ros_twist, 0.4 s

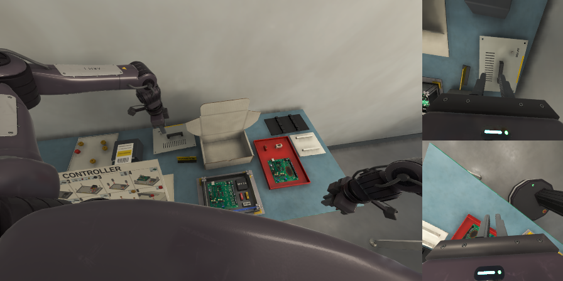R 308 -401 132, 0 1 -100, -87 49 1, 12. L 514 312 154, 0 0 -100, 92 39 0, 30. Base. Head 10 58. Camera 123 11 743, 52 9 -85, 17 -99 0

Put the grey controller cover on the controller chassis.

right_twist: {linear: {x: 0.001, y: -0.001, z: -0.001}, angular: {x: 0.00, y: 0.00, z: 0.00}}
right_gripper: {position: 0.012}
left_twist: {linear: {x: 0.083, y: -0.022, z: -0.144}, angular: {x: 0.00, y: 0.00, z: 0.00}}
left_gripper: {position: 0.030}
cmd_vel: {linear: {x: 0.000, y: 0.000}, angular: {z: 0.000}}
head: {pan: 0.00, tilt: 0.00}
